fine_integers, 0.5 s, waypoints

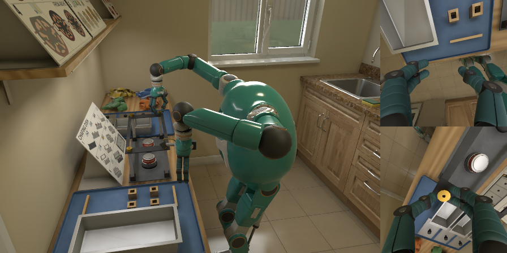R 420 -298 187, 0 1 -100, 82 57 0, 26, tips 0 -22 145, 12 20 146, -12 21 146. L 360 342 199, 0 1 -100, -25 -97 -1, 57, tips 0 38 145, 12 -37 147, -12 -37 147. Base. Camera 456 1148 775, -13 -89 -43, -99 15 -1
41995,-29783,18665,-14537,-27795,-128,2556,0,-2198,14511,1152,2020,14635,-1151,2117,14617,35994,34237,19933,-31045,3896,-52,5718,0,3755,14536,1151,-3685,14677,-1152,-3661,14692,0,0,0

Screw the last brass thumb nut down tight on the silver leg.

41959,-29748,18658,-15295,-27388,-126,1962,0,-2127,14518,1151,1841,14645,-1152,1401,14618,35999,34236,19936,-31044,3895,-53,5759,0,3776,14538,1151,-3761,14679,-1151,-3696,14695,4,6,2
